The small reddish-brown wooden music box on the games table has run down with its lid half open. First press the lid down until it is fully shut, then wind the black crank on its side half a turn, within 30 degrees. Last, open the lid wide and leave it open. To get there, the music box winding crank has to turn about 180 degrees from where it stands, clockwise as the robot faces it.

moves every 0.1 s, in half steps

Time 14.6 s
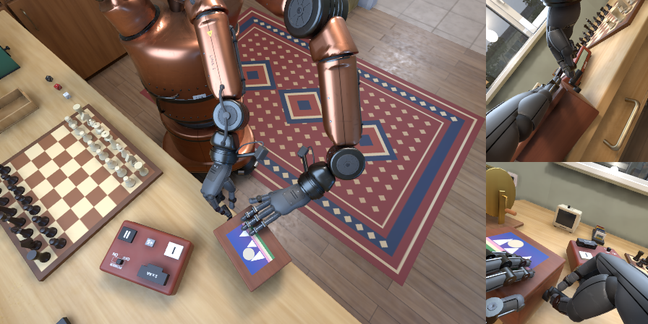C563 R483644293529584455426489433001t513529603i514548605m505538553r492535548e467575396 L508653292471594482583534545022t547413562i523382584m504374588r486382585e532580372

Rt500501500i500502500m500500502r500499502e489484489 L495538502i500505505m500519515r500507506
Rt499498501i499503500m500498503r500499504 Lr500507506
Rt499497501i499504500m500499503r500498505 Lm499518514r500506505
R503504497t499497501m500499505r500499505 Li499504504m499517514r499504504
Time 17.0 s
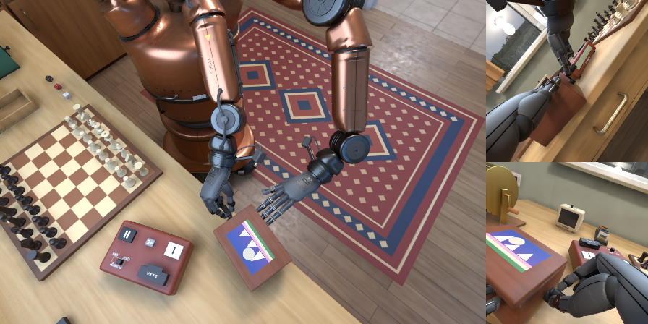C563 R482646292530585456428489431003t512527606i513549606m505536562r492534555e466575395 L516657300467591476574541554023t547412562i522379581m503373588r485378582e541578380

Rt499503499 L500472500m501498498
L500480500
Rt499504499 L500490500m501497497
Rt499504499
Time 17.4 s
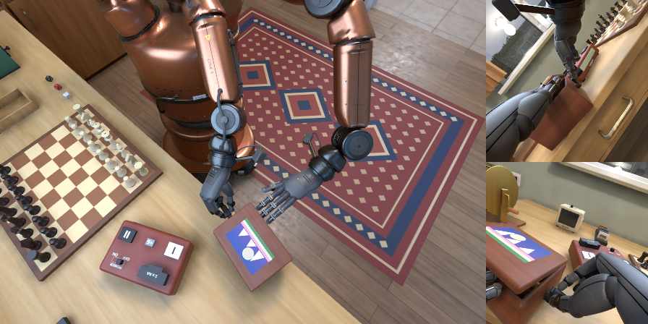C563 R482646292530585456428489431002t512528605i513549605m505537562r492534555e466575395 L516653300467591476574540554024t547412562i522379581m504372587r485378582e541574381

Lm500497497
Rt499504499 Lm500498497
Ri500498500 Lm500497496
Rt500505498 Lm500498497
L502500501m500498497
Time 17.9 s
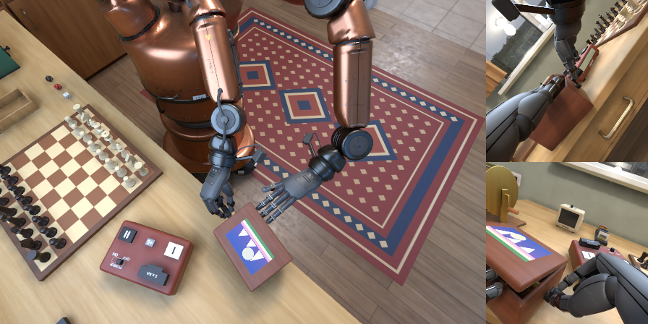C563 R482646292530585456428489431002t512528605i513549606m505537562r492534555e466575395 L515653300467591476574541554025t547412562i522379581m504371586r485378582e541574381

Rt500505498 L498486499500498500500m500501500
Rt500506498 L493470497
R501502503 L484456492m499498498
Ri501497499 L478448485i500499499m500497496
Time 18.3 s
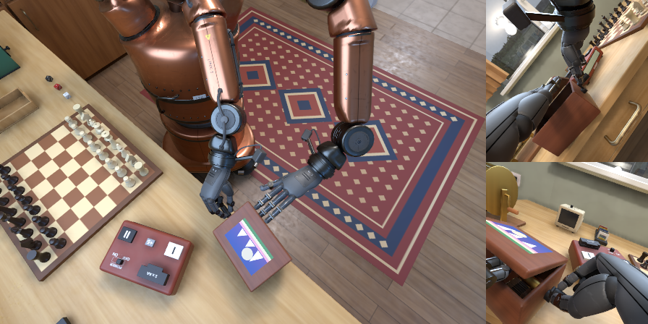C563 R482646292530585456428489432001t513530604i513550606m505537562r492534555e466575395 L513647299468591476573540555023t547412562i522380582m504374589r485378582e540570381

L471448481i500500499m500498497
L464454476m500498497
Ri500496498 L461462473m500497496
L461470473
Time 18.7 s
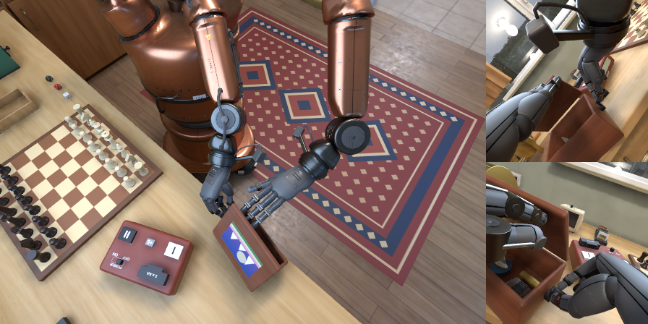C563 R482646292530585456428489432000t513530604i514550606m505537562r492534555e466575395 L506636293467591476573541555022t547412562i522380581m504375590r485378582e535563380

L462480475m500496494
Rt500503500 L465488478m500496494
Rt500507498i501492498m500500499r500500499 L470494482m500496493
Rt500506498i501493498m500500498r500500498 L478498485m500496493
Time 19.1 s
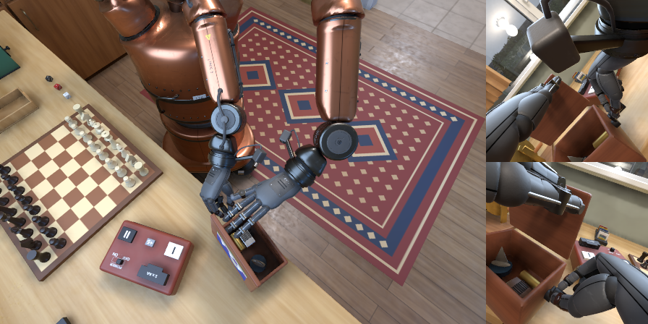C563 R482646292530585456428489431000t513530604i513549605m505537562r492534555e466575395 L498633288467591476573541555023t547412562i522380581m503373588r485378582e531562377

Rm500500497 L488500493m500496493
Rr500500498 Lm500496493
Rm500500497r500500498 Lm500496492
Lm500496492
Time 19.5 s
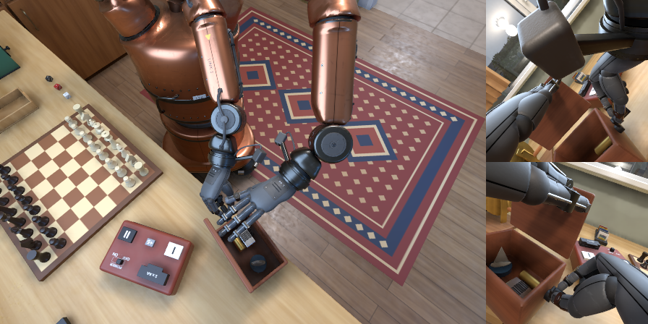C563 R482646292530585456428489431000t513531604i513549605m505537559r492534553e466575395 L496632287467591476573541555025t547412562i522380581m503370585r485378582e530563376

Lm500496492
R502500501t500504499i501495499 L504502501m500499498
R500492504t500502500i500498500 L509500505m500501502
R497482507t500499500i500501500m500500501 L515498512m500502504
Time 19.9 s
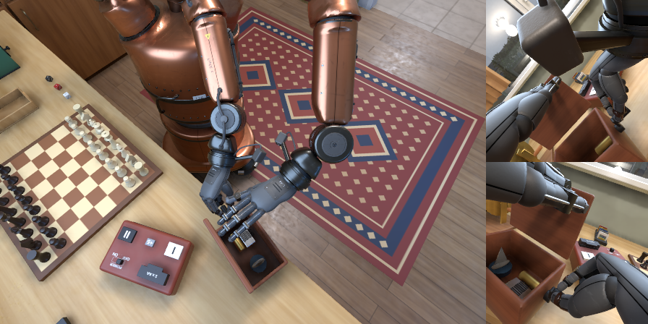C563 R482645292530585456428490432000t513532604i514547605m505537558r492534552e466574395 L496632287467591476573541555026t547412562i522380581m503368580r485378582e530563376

R495468513t500496500i499505500 L526494521m500502504
R494456517t500485500i499515500m500500502r500500502 L535490526m500502504
R490450522t499485500i499514500m500500502r500500503 L542490531m500502504
R487448523 L543488533
